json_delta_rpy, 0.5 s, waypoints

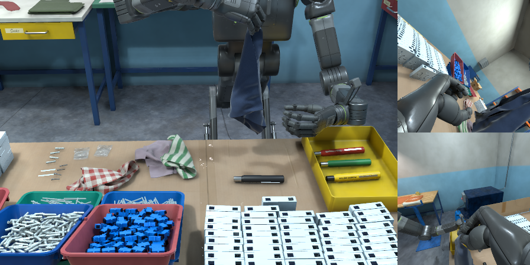R 456 -54 462, -55 46 -69, 49 85 17, 0, tips 13 41 124, 21 48 125, 4 50 126, -13 47 121, -28 49 110. L 515 48 212, -27 -96 9, -96 27 0, 29, tips 15 -26 124, 21 -69 125, 4 -71 125, -13 -71 122, -27 -73 109. Base. Camera 1562 -225 808, -85 1 -53, 2 100 -1

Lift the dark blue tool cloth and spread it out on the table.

{"right": {"position": {"x": -0.3, "y": -0.2, "z": 0.1}, "thumb": {"thumb_x": 4.3, "thumb_y": 18.4, "thumb_z": -7.0}, "index": {"index_x": -0.7, "index_y": -9.9, "index_z": -4.7}, "middle": {"middle_x": 0.3, "middle_y": -6.9, "middle_z": -3.3}, "ring": {"ring_x": 0.0, "ring_y": 0.2, "ring_z": 0.0}, "little": {"little_x": 0.1, "little_y": 0.0, "little_z": 0.0}}, "left": {"position": {"x": -17.2, "y": -41.5, "z": 0.4}, "rotation": {"roll": 0.0, "pitch": 0.0, "yaw": 7.8}, "grip": 0.34, "thumb": {"thumb_x": 0.1, "thumb_y": 3.0, "thumb_z": 0.5}, "index": {"index_x": 0.0, "index_y": -1.5, "index_z": 0.5}, "middle": {"middle_x": 0.0, "middle_y": 0.1, "middle_z": 0.1}, "ring": {"ring_x": 0.0, "ring_y": 0.1, "ring_z": 0.0}, "little": {"little_x": 0.0, "little_y": 0.2, "little_z": 0.0}}}
